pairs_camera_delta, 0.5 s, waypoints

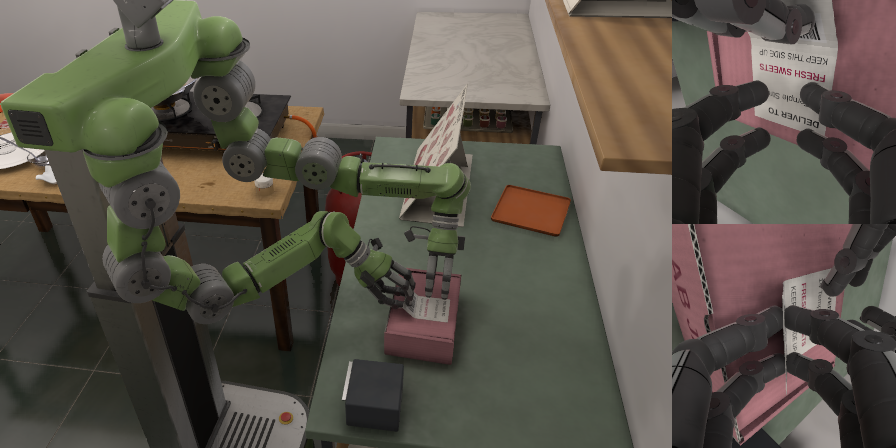R 166 173 1412, 72 64 28, 66 -49 -57, 0, tips 18 -5 145, 18 6 146, -18 7 146, -18 -4 145. L 237 157 1402, -9 99 11, 21 -9 97, 20, tips 18 18 147, 18 -18 146, -18 -17 146, -18 18 146. Base. Camera 1098, -4 -79 -61

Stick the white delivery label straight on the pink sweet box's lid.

R: position x=-1 y=+0 z=+1 rotation rx=+0.1 ry=-0.1 rz=+0.1 thumb thumb_x=+0 thumb_y=+7 thumb_z=-3 index index_x=+0 index_y=-15 index_z=-7 middle middle_x=+0 middle_y=-16 middle_z=-8 ring ring_x=+0 ring_y=+11 ring_z=-5 | L: position x=-2 y=+29 z=+11 rotation rx=-0.3 ry=+0.0 rz=-0.4 grip=+1 index index_x=+0 index_y=+0 index_z=+0 middle middle_x=+0 middle_y=+0 middle_z=+0 ring ring_x=+0 ring_y=+0 ring_z=+0 | base forward=+0 left=+0 turn_left=+0.0
